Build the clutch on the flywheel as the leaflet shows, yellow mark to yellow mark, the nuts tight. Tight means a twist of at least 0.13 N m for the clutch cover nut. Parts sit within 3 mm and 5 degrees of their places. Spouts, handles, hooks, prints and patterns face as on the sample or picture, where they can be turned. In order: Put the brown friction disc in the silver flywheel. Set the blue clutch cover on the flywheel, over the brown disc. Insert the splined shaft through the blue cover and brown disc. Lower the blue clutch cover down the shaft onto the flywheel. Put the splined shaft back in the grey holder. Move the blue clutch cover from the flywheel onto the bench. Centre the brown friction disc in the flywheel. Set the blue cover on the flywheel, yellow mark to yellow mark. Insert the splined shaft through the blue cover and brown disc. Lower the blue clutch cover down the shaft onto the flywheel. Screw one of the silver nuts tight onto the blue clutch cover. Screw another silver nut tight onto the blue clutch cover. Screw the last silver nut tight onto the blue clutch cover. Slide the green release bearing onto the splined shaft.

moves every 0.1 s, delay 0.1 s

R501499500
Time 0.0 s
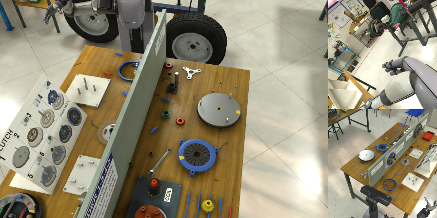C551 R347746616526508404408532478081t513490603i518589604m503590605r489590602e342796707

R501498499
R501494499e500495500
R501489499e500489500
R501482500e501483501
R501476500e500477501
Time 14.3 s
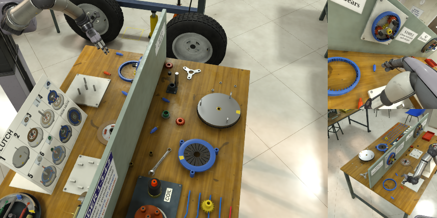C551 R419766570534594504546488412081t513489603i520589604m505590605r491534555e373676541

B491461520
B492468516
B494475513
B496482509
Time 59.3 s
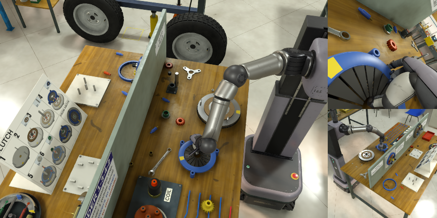C551 R533807443500600502475498597029t514516597i513577605m505537556r492534550e569712466

hold
Rm500500498r500501498
R501494501
R501490501
R501483501t499519490m500501499r500501499
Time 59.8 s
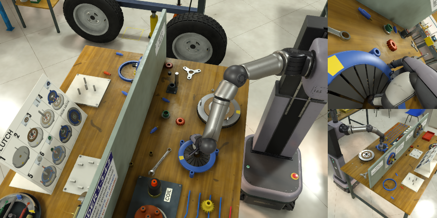C551 R533807443500600502475498597028t515518598i513580604m505537554r491535547e568712466

R501476501
R501468500t500520488m500501499
R502464500
R502450500
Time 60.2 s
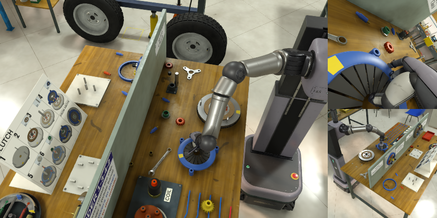C551 R533800443500600502475498597029t516519598i513583604m505538553r491536547e568708469

R502446500
R502454500
R503470501t499517491
R502484501
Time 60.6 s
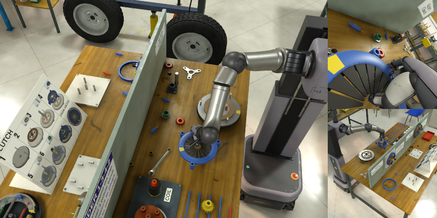C551 R533788443500600502475498597027t516520596i513581604m505538553r491536547e567701475

hold
hold
hold
R509489500497493500500t500515491i503460497r500501500
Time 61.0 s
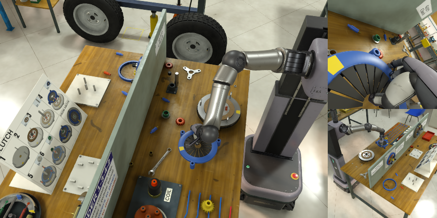C551 R533787443500600502475498597027t515520597i513581604m505538553r491536547e567701475

R515486499497485500500t499513492i502463499
R520484498497478500500t499511494i502466500
R523484497497475500500t498510494i502468500
R523484496497475500500t498509494i502468500
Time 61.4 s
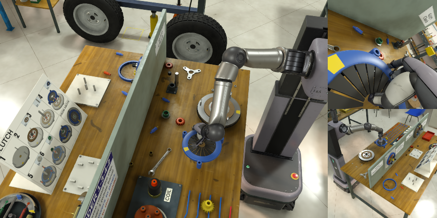C551 R538785442499600502454498589028t516519597i513582605m505538553r491537547e567697478

R523485495497475499500t498509494i501468500
R523485494497475499500t498508494i501469500
R523485494496475498500
R523485493496475498500
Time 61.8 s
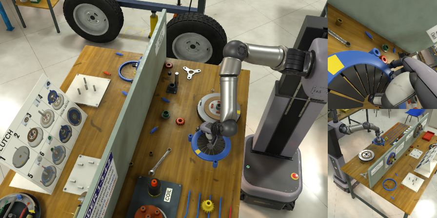C551 R544783440499600501434499575028t516519596i513581605m505538553r491537547e568693482

R523485493496475498500t499508495i501471500
R523486492497475498500
R522486491497474498500
R522486490498474498500
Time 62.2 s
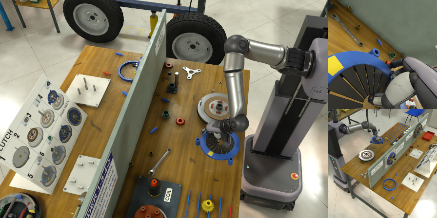C551 R551780437500600499414500551028t516519596i513581605m505538553r491537547e569690485

R522486490498475498500i501473501
R522487490498475498500
R522487490498475498500
R522488489498475498500
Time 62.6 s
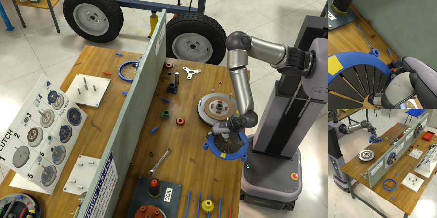C551 R557778434500600499404500528029t516519596i513582605m505538553r491537547e570687487

R522488489498475498500
R522488489499475498500
R521488488499475498500
R521488488499475498500
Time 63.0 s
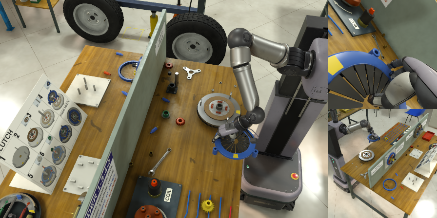C551 R563776430500600498400500501029t516519596i513581605m505538553r491537547e572684488

R521488488499475498500
R521488488499474498500
R521488488499474498500
R521488488499474498500
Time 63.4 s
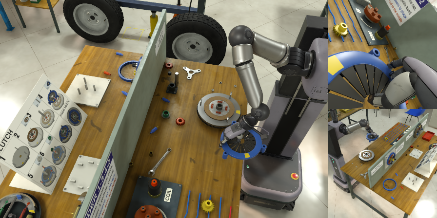C551 R569774426500600497404499473029t516519596i513581605m505538553r491537547e572683489

R521488488500475498500t498507496
R521488488500475498500
R520488488500475498500
R520488488500475498500
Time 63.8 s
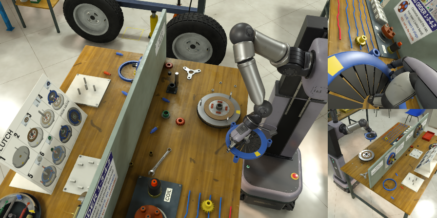C551 R576772421500600496417498444029t515518597i513581605m505538553r491537547e573681491

R520488488501475499500
R520487488501475499500
R520486487501475499500
R519484488501475499500e507491500
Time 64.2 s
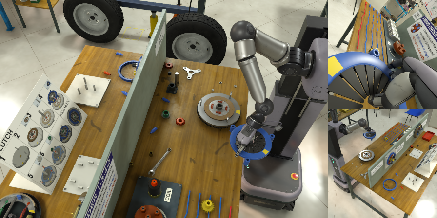C551 R581770417500600496435497424029t515518597i513581605m505538553r491537547e574680492

R518484489501476499500e508490500
R513486493501482498500e508491499
Rt499509495i501472501e507493497
R505493500
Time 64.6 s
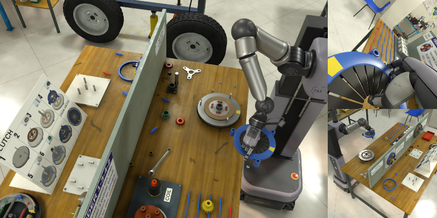C551 R584767414500600495450496413029t515518597i513581605m505538553r491537547e575678493

R503495502503499499500
R503495502504500499500
R503495502505500499500
hold
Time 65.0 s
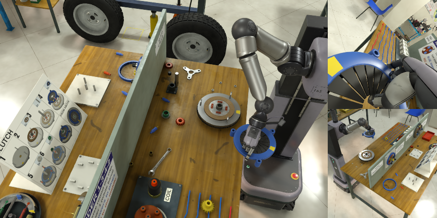C551 R585767414501600496451497413030t515518597i513582605m505538553r491537547e575678492

R503495502504500499500
R502495502
hold
hold
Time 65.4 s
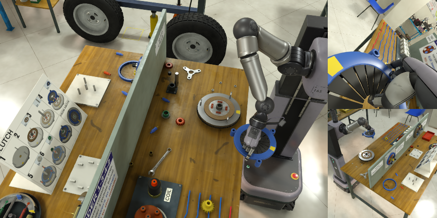C551 R585767414500600498451498413030t515518597i513582605m505538553r491537547e576677492

R502495502503500499500
B499500499
B495501492
B486502480
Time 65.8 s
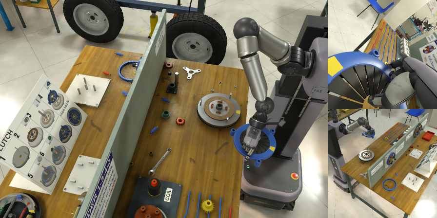C551 R584767415500600498450499413030t516518597i513582605m505538553r491537547e576676493

R503494504 B476503464
B467504450
B459505439
B454507432
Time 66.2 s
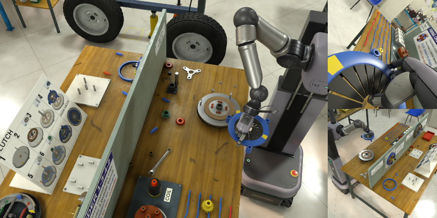C551 R578767440500600498439499421030t516518597i512582605m505538553r491537547e581676518

B451508426
R504495501503500499500 B450508424
B451508426
B454507432
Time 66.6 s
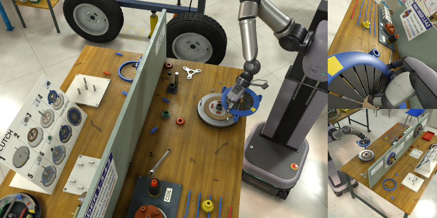C551 R576767481500600498424499435030t516518597i512582605m505538553r491537547e595676556

B460506439
B467505450
R501496498 B476504463
B486502479
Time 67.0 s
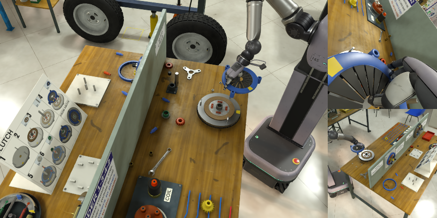C551 R580767510499600498415498448030t515518597i512582605m505538553r491537547e610676581

hold
R500496497503500498500
hold
R502495500502500498500
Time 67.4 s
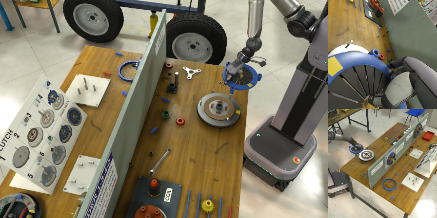C551 R580767512499600499414499449030t515518597i512582605m505538553r491537547e611676582

hold
hold
hold
hold
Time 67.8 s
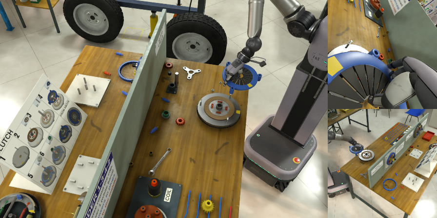C551 R580767512499600499414499449030t515518597i512582605m505538553r491537547e611676582

hold
hold
R495494501501493497500
R487496502500485497500
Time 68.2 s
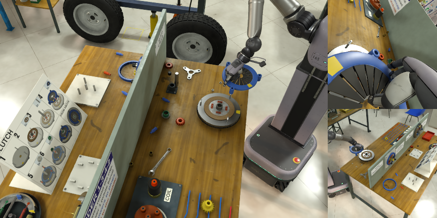C551 R579767512500600499416499446030t516518597i512581605m505538553r491537547e611676583

R480497504500479497500e503498499
R478500505499477497500e502495493
R479502505499477498500e501491482
R480504505499477498500e500485469
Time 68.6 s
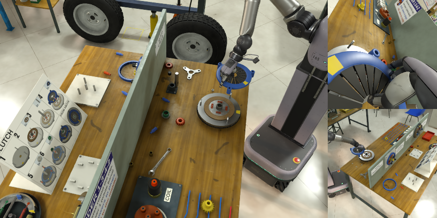C551 R572769513501600497429499429030t516518597i512581605m505538553r491537547e611677584

R482506504499476499500e506466426
R483509504499476500500e492490458
R488515503499474499500e486503466
R496519505501474496500e482515478
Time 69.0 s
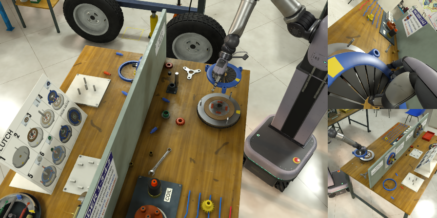C551 R565772513501600493448495415030t514518597i513582605m505538553r491537547e609674574

R495514508502481497500e487512486
Re493504485
Re498498487
Re501495487
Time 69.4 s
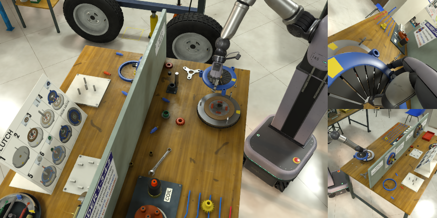C551 R563777515504600493463495407030t514518597i513582605m505538553r491537547e606679574

Re501494488
Re501494488
R502494501503500500500e501494488
hold
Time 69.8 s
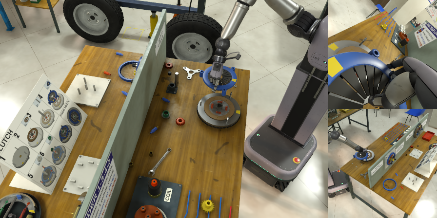C551 R564777515504600493463495407030t515518597i513582605m505538553r491537547e606679573

hold
R502494481503496500500
R502495461503491500500
R503497443503487499500
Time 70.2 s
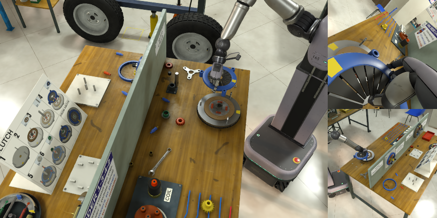C551 R563777511503600494466495406030t515518597i513581605m505538553r491537547e604679570

R505500436503486499500
R509504436503486499500
R511507441502487499500
R511504458502490499500
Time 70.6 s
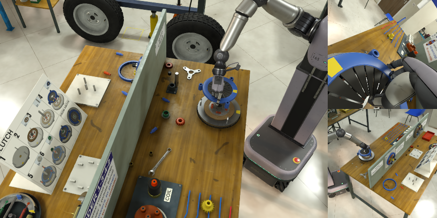C551 R565780491504600496481496402030t515518597i513582605m505538553r491537547e601683553

R508500476
hold
hold
hold
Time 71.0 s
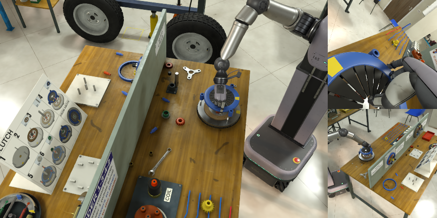C551 R566781485505600495486496401030t515518597i513582605m505538553r491537547e600685549

hold
hold
hold
R503492501
